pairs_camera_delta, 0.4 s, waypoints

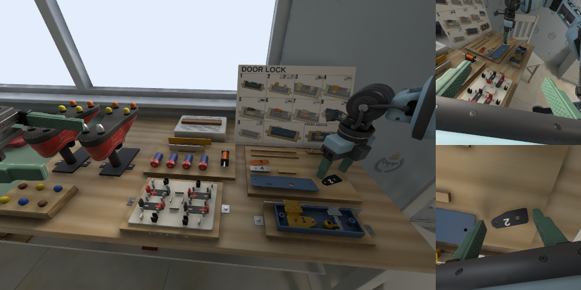R 331 75 493, 0 81 59, 95 -19 26, 72. L -238 -2 254, 94 8 33, 23 57 -79, 110. Base. Camera 398, 0 -81 -59

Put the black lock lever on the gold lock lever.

R: position x=+0 y=+9 z=+6 rotation rx=+0.1 ry=+0.0 rz=+0.0 | L: position x=+0 y=+0 z=+0 | base forward=+0 left=+0 turn_left=+0.0
